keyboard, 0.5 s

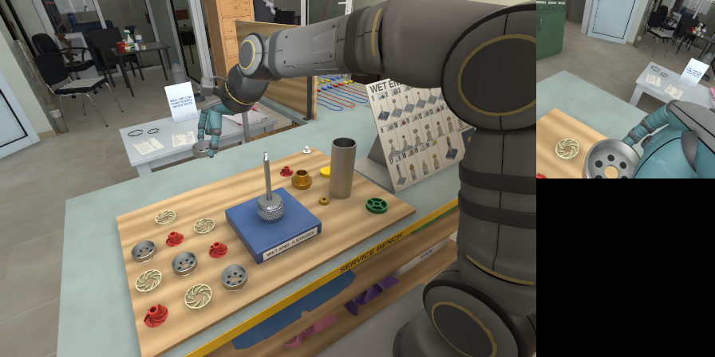R -145 255 514, -36 91 -21, -50 0 86, 33, tips 13 7 105, 12 67 105, 5 38 52. Base. Camera 1273, -4 56 83, 100 7 0

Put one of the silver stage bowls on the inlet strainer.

> d91 f2 s3 x15
